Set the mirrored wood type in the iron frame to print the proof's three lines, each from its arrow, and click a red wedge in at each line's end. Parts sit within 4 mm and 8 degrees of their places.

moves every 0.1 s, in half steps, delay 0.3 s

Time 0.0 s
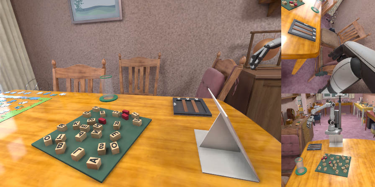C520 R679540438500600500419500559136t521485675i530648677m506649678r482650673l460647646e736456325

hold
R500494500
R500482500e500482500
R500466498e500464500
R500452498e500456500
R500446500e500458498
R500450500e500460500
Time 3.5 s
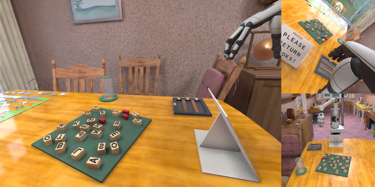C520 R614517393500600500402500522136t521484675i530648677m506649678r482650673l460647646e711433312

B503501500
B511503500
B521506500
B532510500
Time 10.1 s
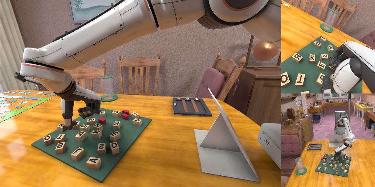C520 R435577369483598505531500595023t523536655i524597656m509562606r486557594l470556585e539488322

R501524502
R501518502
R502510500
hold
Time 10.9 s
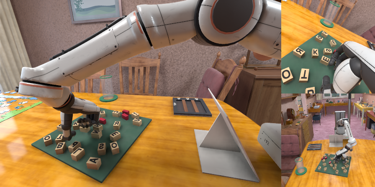C520 R434584368483598505532501595023t523536655i524597656m509562606r486557594l470556585e538492323

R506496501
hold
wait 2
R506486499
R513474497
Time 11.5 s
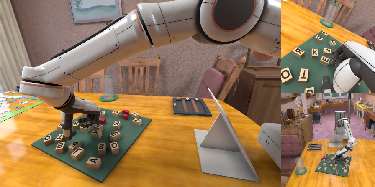C520 R435584368483598505532501595023t523536655i524597656m509562606r486557594l470556585e538491323

R533462491
R557462485
R568478483
R566502482
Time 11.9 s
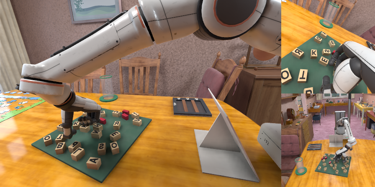C520 R436581368482598505532501595023t523536655i524597656m509562606r486557594l470556585e541484322

R544518488
R522516495
R508510500
hold
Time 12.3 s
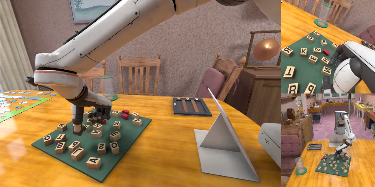C520 R449578364482598505531501595023t523536655i524597656m509562606r486557594l470556585e549471320

hold
hold
R497486495
R486478489500502500500
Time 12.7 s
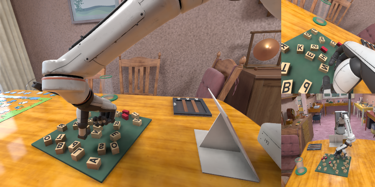C520 R451580364482598505532501595023t523536655i524597656m509562606r486557594l470556585e548471320

R462488471500504500500
R442510458
R443530456498502500500
R455540465498502500500
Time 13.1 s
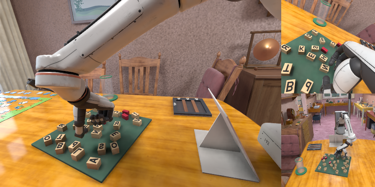C520 R445578359483598505533501594023t523536655i524597656m509562606r486557594l470556585e546474319

R474536480
R490524491
R498510500500500502500
hold
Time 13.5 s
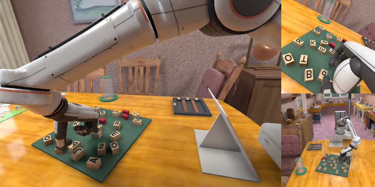C520 R436586353484599505535501594023t523536655i524597656m509562606r486557594l470556585e538490316

hold
hold
hold
R501496496
R500496492
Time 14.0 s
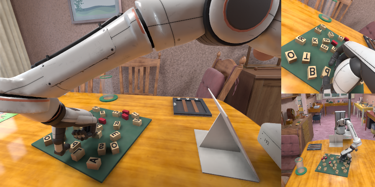C520 R436587353484599505535501594023t523536655i524597656m509562606r486557594l470556585e538491316

R498496489
R499498494
R500500498
R502502500
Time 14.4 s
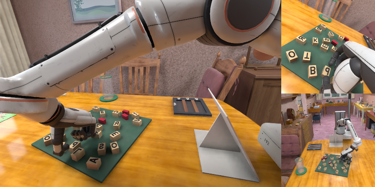C520 R435587351484599505535501594023t523536655i524597656m509562606r486557594l470556585e538492315

R502502500
R504502501
R503502503
R502498500i500501500
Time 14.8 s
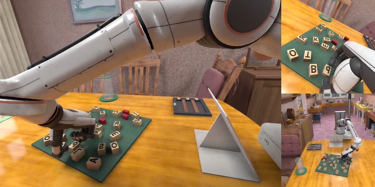C520 R435587350484599505535501594023t523536655i524597656m509562606r486557594l470556585e537492315

R502498500
Ri500501501
hold
hold
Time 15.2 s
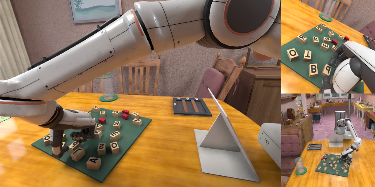C520 R435587350484599505535501594022t523536655i524598656m509562606r486557594l470556585e537493315

hold
hold
R503496503
R503494503
R504494509498500500500
